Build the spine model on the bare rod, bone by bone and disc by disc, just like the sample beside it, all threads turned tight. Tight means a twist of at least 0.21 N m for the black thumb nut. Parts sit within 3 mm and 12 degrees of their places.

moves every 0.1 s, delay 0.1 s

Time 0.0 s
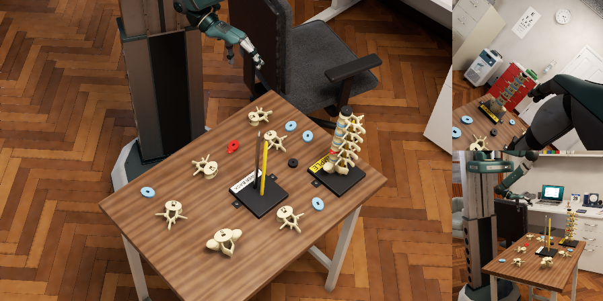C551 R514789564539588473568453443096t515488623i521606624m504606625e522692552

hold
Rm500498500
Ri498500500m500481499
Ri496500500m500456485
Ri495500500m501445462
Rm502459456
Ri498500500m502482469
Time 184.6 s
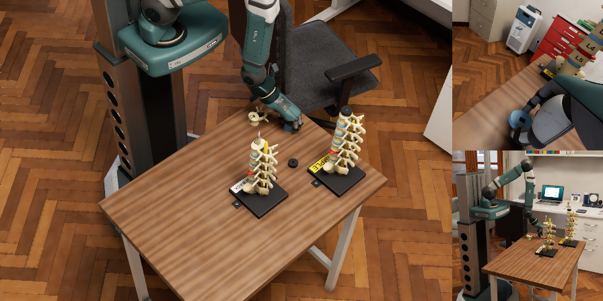C551 R552851559514598517577500436017t516523624i515567625m506543571e518712566

R502501501491486505500m500500497
R502501502488480507500m500500497
R501501502486477508500
R501501502486478507500
R501501503489482504500
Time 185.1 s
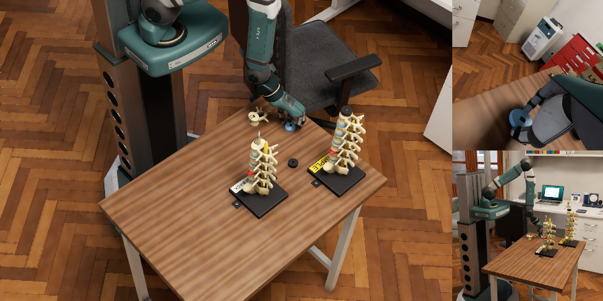C551 R552851559500600499593500463016t516525624i515568625m507544567e518710569

R500501503492488503500
R500501501496494502500
Rt498504499i501495499m500501500
hold
hold
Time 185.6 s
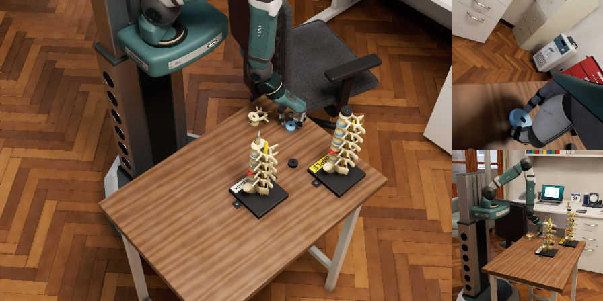C551 R553851559497599490597500477016t516525624i515568625m507544566e518710570

R499501500500500500500t500502500i500498500
Rt501500500i500501500m500499500
Rt501498500i500502500
R500501500t501496500i500504500
Rt501491500i500509500m500500502
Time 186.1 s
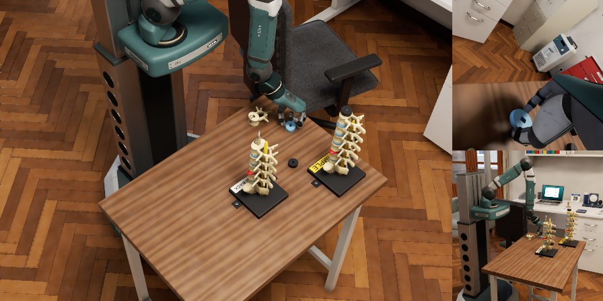C551 R552851559498599490597500477017t515524624i515569625m507544567e518710570

Rt501491500i500511500m500500505
Rt500491500i500510500m500500506
Rt500494500i500507500m500500505
hold
hold
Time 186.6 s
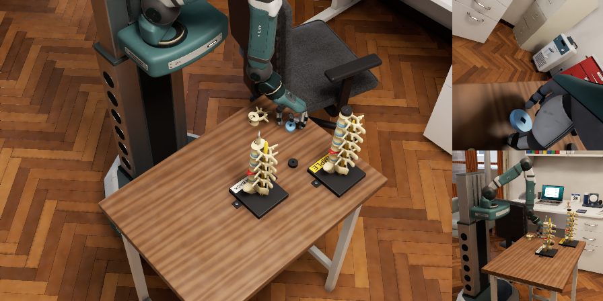C551 R552851559498599490597500477033t515513624i515580625m507543572e518710570

R500500500t500507500i500496500
Rt501515499i501487500m500500498
R500499500t501522497i502480498m500500497
Ri502483497m500500497
R499499499503506497500t499490501i499509501m500500503
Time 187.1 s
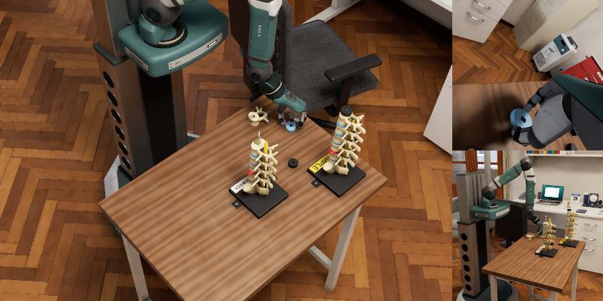C551 R553850559497599490597500477015t516526623i516569625m507543571e518710570

R499498498508515492500t499487501i499511501
R498498497514524487500t499486501i499512501
R496500497518530484500t500495500i500504500
R495501497520531481500t501500500i500499500
R495502497521531480500t500502500
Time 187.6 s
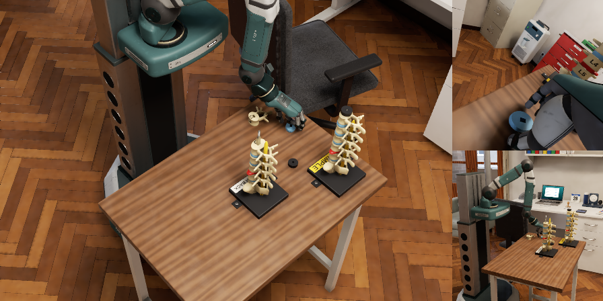C551 R552850559517598510581491442033t515514624i515580626m507543575e519712567

R495503497522529480500
R495504498522528480500t500501500
R496504498518522483500
R497505499511513489500
R499504499505506495500
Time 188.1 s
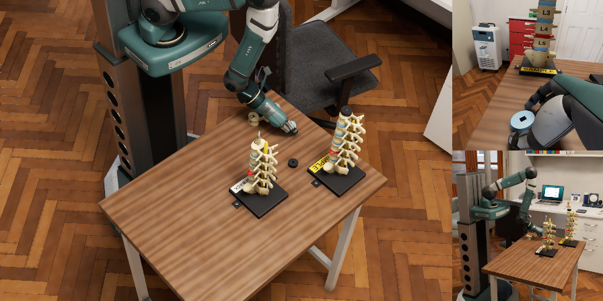C551 R551851558556579526543499410030t515515624i515578626m507543575e524725561

hold
hold
hold
R500502500501501498500
R499503499501502496500
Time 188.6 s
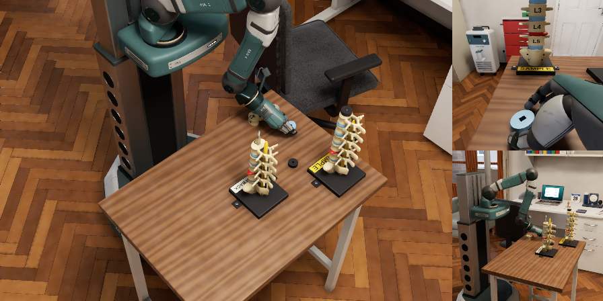C551 R551851558560576526540500408030t516516624i515577626m507543575e525727561

R499503499501502497500t498500501
Rt498500500
hold
Ri499501500
Rt498505500i499495500
hold
Rt499505500i500495500
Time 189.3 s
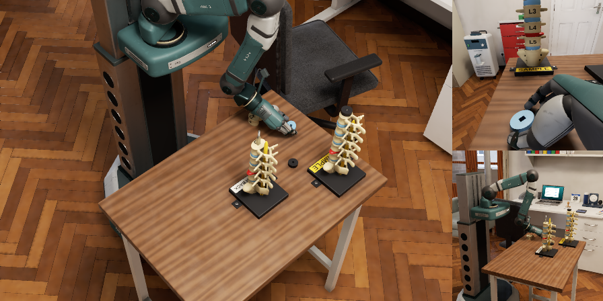C551 R551851558564573526538500407030t516515624i515577626m507543575e526730560

Rt499505500i500494500
Rt499505500i500494500
Ri500494500
Rt499500499i500497499
Rt499504499i500494499m500500499
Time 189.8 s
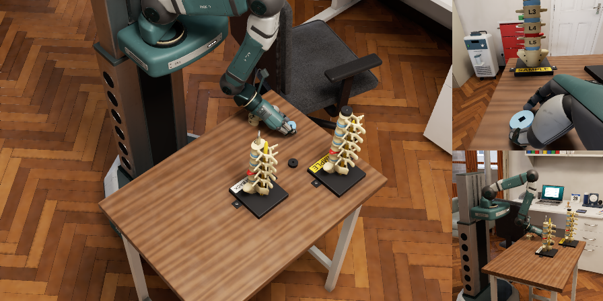C551 R551851558564573525538499407022t517521625i516572626m507543575e526730560

R500502501t499507499i500492498m500500497
R500498501t499507499
R499491499500500502500t499507499m500500497
R498478492499500505500t500506499m500500497
R496467484498501507500t500504499i500496499m500500497
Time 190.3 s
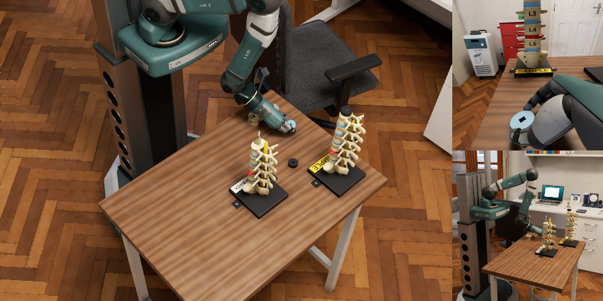C551 R551849557562574525538500407020t516522624i515571625m507543571e525728560

R493458475498501511500m500500497
R492452468498501514500
R490449464499501515500
R489449462500501515500
R489449462500500515500t500505499i501495499
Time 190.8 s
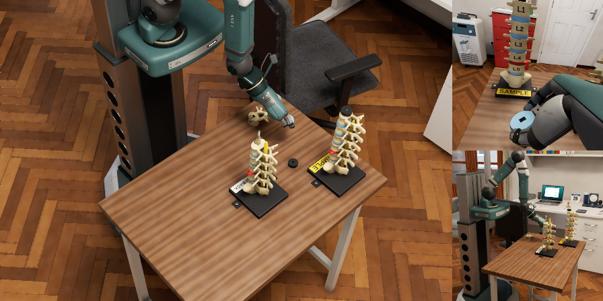C551 R547825542545587522535505406021t516521624i515571625m507544568e500696564

R488449464500498515500t500506499i501494499
R486447472499495514500t500507499m500501499
R483446482497492512500i501493499m500501498
R479445494494488510500
R476445502492487508500m500500498
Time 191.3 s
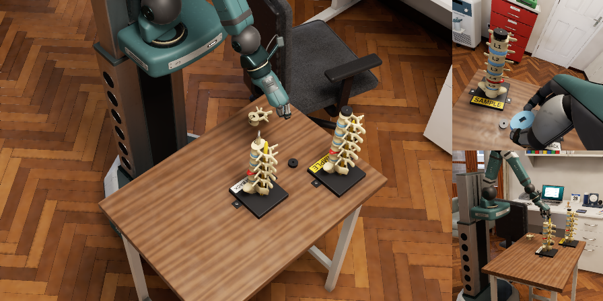C551 R539798528522595521541511409021t516521624i515571625m507544566e472680579

R475450499493492505500
R476460490495502499500
R479477473497517490500
R481492457499530480500
R481503447501537473500
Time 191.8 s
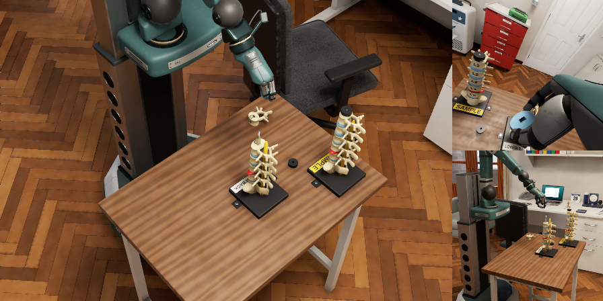C551 R526777519532594508528499404021t516521624i515571625m507544565e454676595

R481509445501538470500
R484512454501530473500
R488512466500521480500
R492510481499512489500
R495508492499505495500
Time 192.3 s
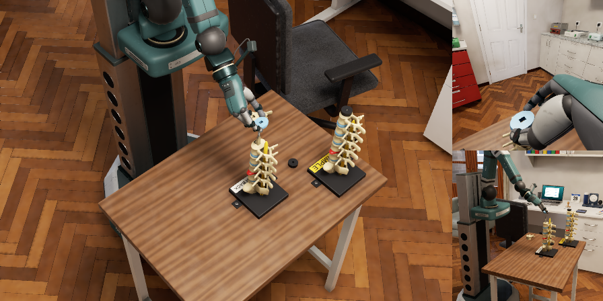C551 R522781498565575488481500402021t516521624i515571625m507544565e460677585

Rt501506499i501495499
R499502499t501504500i501496500m500500501
Ri500496500m500500502
hold
Rm500500502
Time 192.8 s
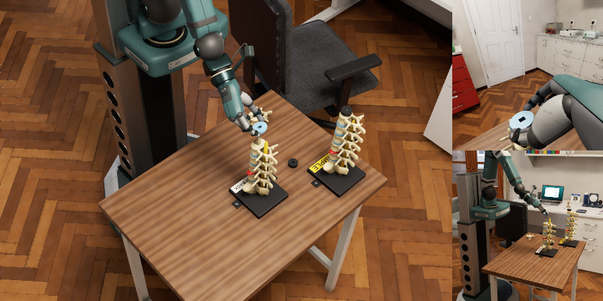C551 R521782497566573486479499402021t516521625i515571626m507544566e462678581

R500500499
R500501498
R500503498
R499505499
R499505500
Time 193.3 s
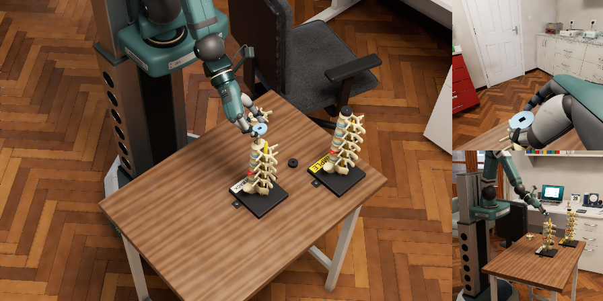C551 R521783496566573485479499402021t516521625i515571626m507544568e463678580

R500503500
hold
hold
hold
R500502500
R500505500
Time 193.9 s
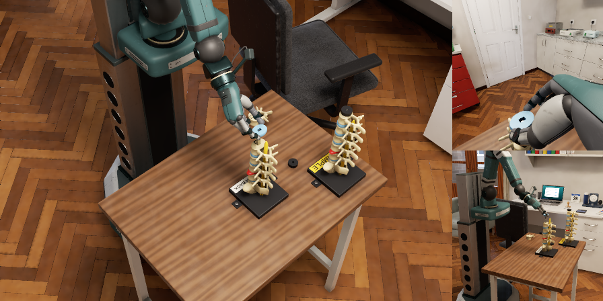C551 R521784496566573485479499402021t516521625i515571626m507544568e463678579

R500509500
R499512500
R499514500
R500516500t499505499
R500517500
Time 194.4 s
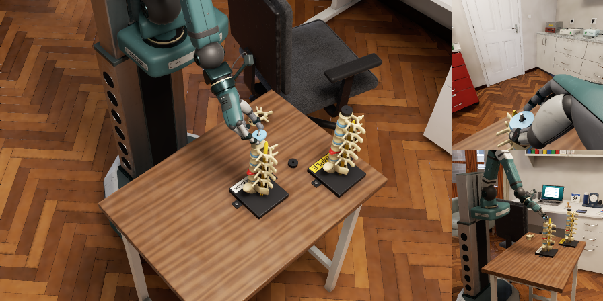C551 R521790497566573485479499402021t516521625i515571626m507544568e466679575

R500517500
R499512500
R499507500
hold
R500501500
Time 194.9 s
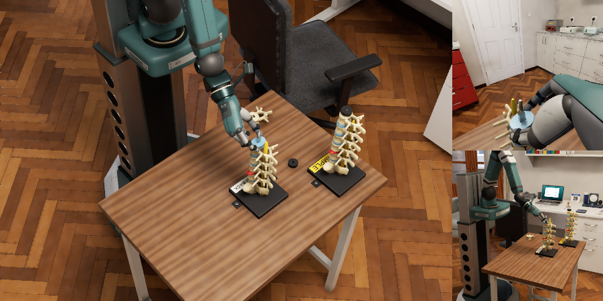C551 R521796497566573485479499402021t516521624i515571626m507544568e470682568

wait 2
Rt500503499i501497499
Rt500501500i500499500
Rt500499500i500501500
Rt500497500i500503500
Rt500495500i500505500
Rt500494500i500507500m500499503
Rt500497500i500505500m500499505
Ri500502500m500500505
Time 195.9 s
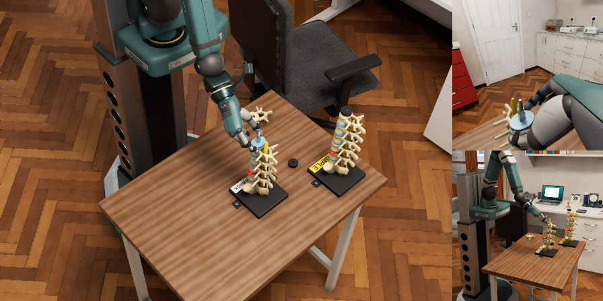C551 R521796497566573485479499402029t516516624i515577626m507544568e470682568

hold
Rm500500502
hold
hold
R498496500500501500500
R495490499
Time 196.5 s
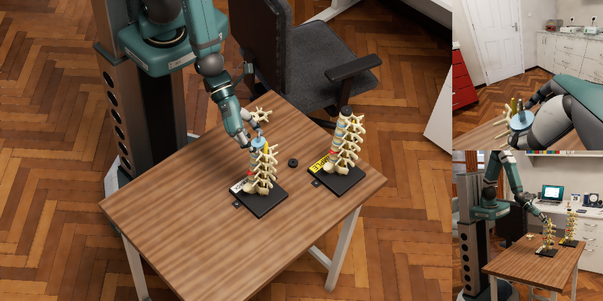C551 R521796497566573485479499402031t516515624i515579626m507543574e470682568

R487482499501503500500
R480477500501504501500
R482473506503501505500
R491472514506495511500
R508475526510485518500
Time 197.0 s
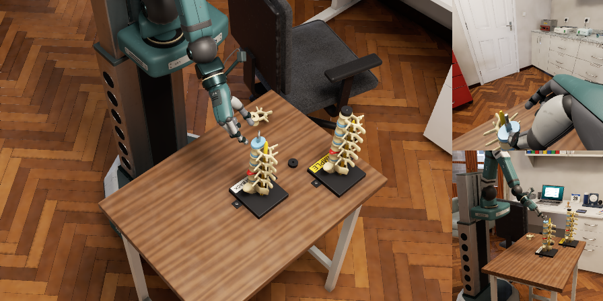C551 R514785498562577486476502403031t516515624i515579626m507543574e462678580

R522482535512475523500
R527498539510468526500
R526516539507463526500
R524533540504459525500
R522544540501456523500
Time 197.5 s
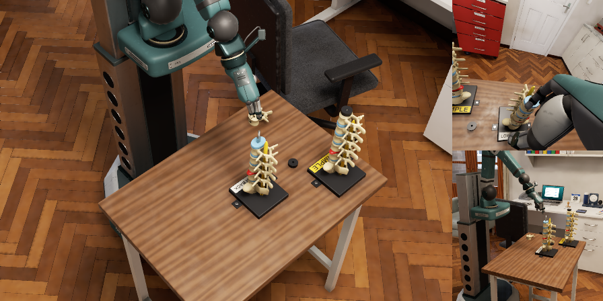C551 R522785517521596521524516404030t516515624i515579626m507543574e458676590

R521549542500454521500
R520551543500452520500
R519552544500450519500
R518552545500448518500
R516552546501446517500
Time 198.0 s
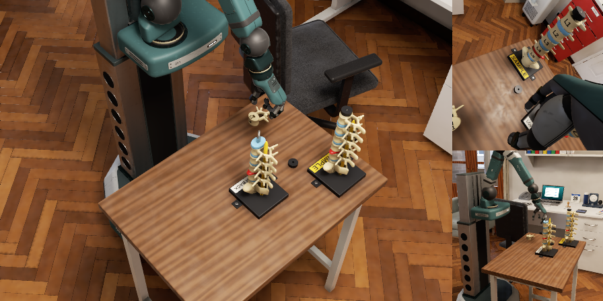C551 R528810538466593514581536453030t516515624i515579626m507543574e475681577

R514553547501445516500
R513551545502446514500
R510547542502450512500
R506537533502461509500
R504525522502474506500
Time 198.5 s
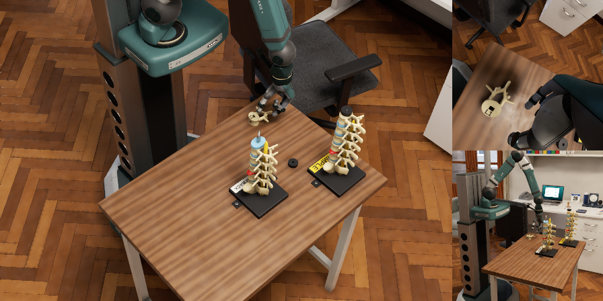C551 R533835559449581472574558534030t516515624i515579626m507543574e503694573

R502512510501487503500
R500504503
hold
hold
R500501500500500500500t499512500i500487500
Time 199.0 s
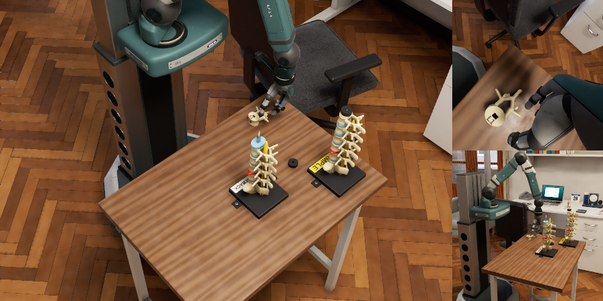C551 R534839562451580465564560547030t516515624i515579626m507543574e510699575

R499502500
R499503500500499500500t500511500
R500504500t500504500i500494499
R500504500500499500500t500503500
R500504500500498499500t500501499i500496499
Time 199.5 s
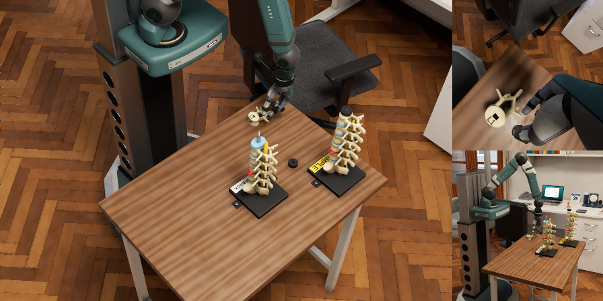C551 R534841562451580465564561547012t515527624i515565625m507543574e511700575

R499506500t501507498i502491498m500500498
R499509500t500503499i500497499m499500500
R500512500t501509498i501493498m500500498
R500513499t500498501i499505501m500500501
R500511500t500501500i500499500
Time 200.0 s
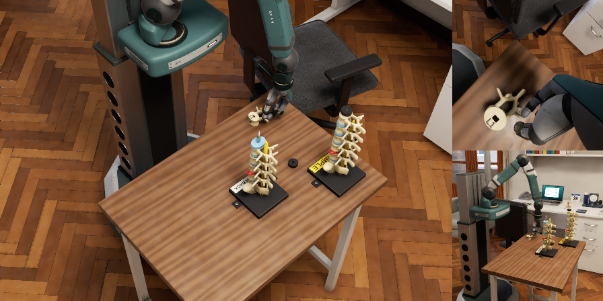C551 R534845562452580464564560548001t516535623i516557624m506543573e513703574

R500507500t499495502i499506502
R500503500
hold
hold
Rt500507500i500495500
hold
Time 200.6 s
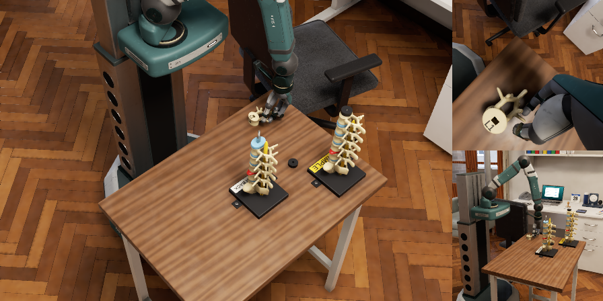C551 R534848562452580464564560548008t515530625i515563626m507543574e515705574

Rt500507500i501494500
Rt500506500i501494500
Rt500505500i501494500
Ri501494500
Rt501504498i501495498
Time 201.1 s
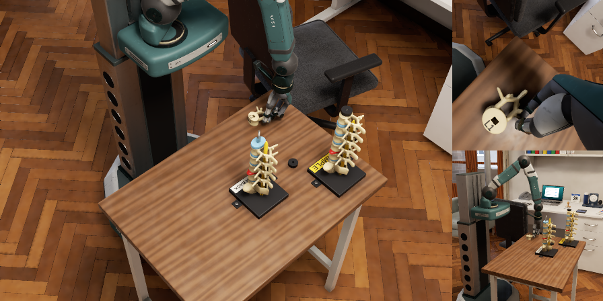C551 R534848562452580463564560548000t515538625i516556626m507543574e515705574

Rt501508497i501493497m500500497
R500500500500501500500i501495497
R503500498500506500500i500497498m500500497
R507500495500511500500m500500497
R514500490500518500500m500500497
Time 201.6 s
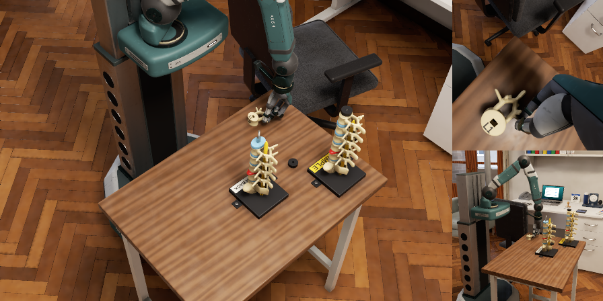C551 R535848562450580466566560545000t515538625i516555626m507543571e516706573

R520500486500523500500
R524500483500523500500i501493498m500500497
R525500482500521500500
R527500482500521500500
R527500483500520500500m500501498
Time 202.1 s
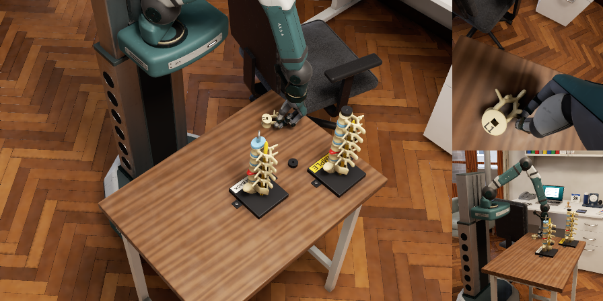C551 R545848555441580486577560519000t515539625i516555626m507544567e517710569

R526500483500519500500
R523500485500518499500
R517500488500514499500
R511500492500509500500
R506500496500504500500
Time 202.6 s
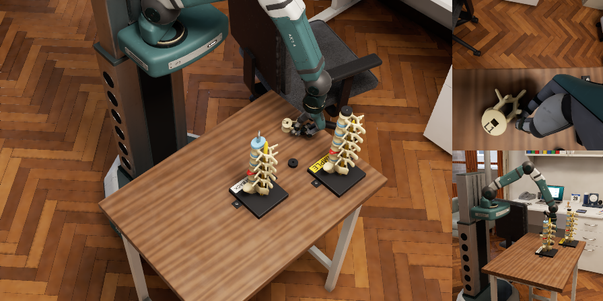C551 R558848548440580507579560491000t515539625i516555626m507545565e520716564

hold
hold
hold
Rt501503499i501497499
Rt499500500i500499500
Rt500498500i500502500
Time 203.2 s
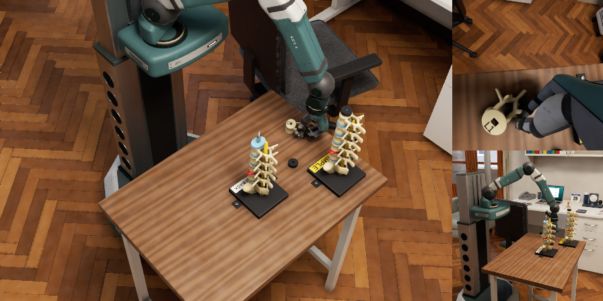C551 R559848547440580508579560490000t515539625i516555626m507545565e520717564

Rt500496500i499504500
Rt501491499i499509499m500500502
hold
Rt500495500i499505500m500498505
Rt500499500m500498505
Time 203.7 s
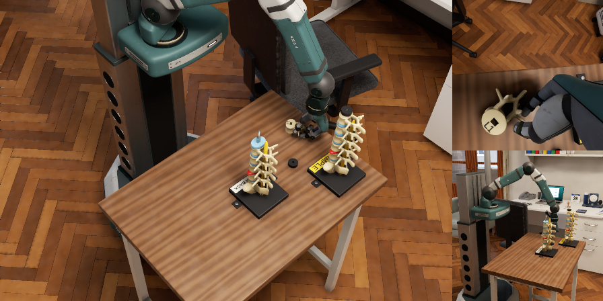C551 R559848547440580508579560490007t515531624i515562625m507545566e520717564

Rm500500503
Ri500499500m500500502
Rm500500502
hold
Rm499500502
R500497500
R500493501m500501502
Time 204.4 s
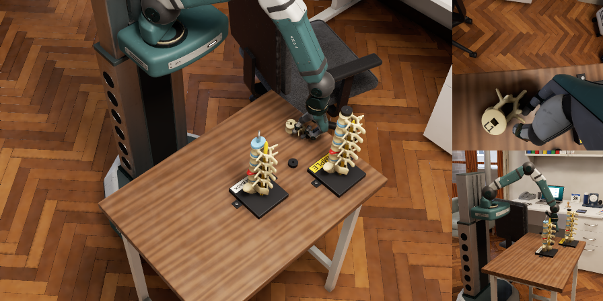C551 R559848547440580508579560490008t515530624i515564626m507543572e520717564

R499486501499504498500
R498479500498510495500
R497476500496519490500
R494479501496529485500
R490486502497537481500
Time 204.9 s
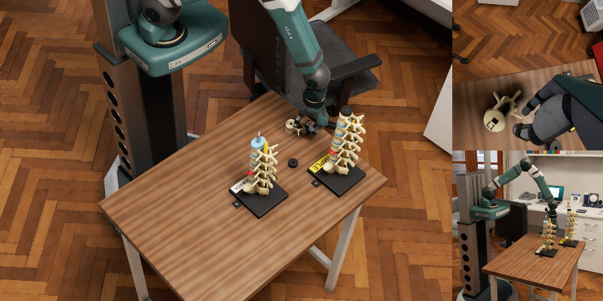C551 R558840548448584514581554476009t515530624i515564626m507544574e515708566

R488493502498539478500
R487499503501539475500
R486504505503538474500
R485506505505537473500
R486507505508535471500
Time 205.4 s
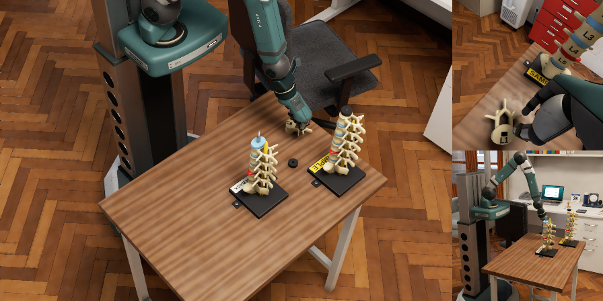C551 R554837550503595532560523424009t515530624i515564626m507544574e506699567

R487508505509532470500
R487509506511528470500
R489508505510522474500
R492506504508515481500
R496503502505509488500
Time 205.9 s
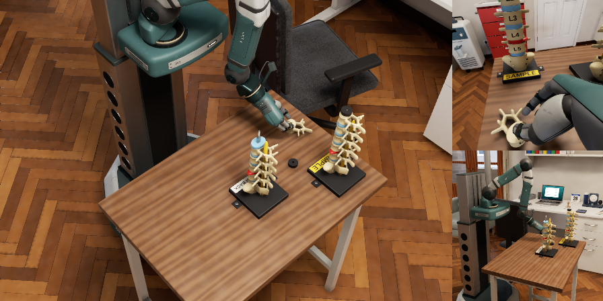C551 R549840553565571528522518404009t515530624i515564626m507544574e516712561

hold
hold
R500501500500500500500
hold
R501501501t500488500i500512499
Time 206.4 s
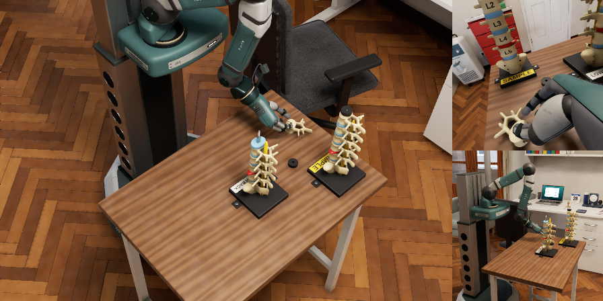C551 R549841553574562526516521404009t515530624i515564626m507544574e519718559

R502502502500499500500t500486500i500514499
R503504504500499499500i500512500
R504505506500499498500
R504507506500499498500
R502510504
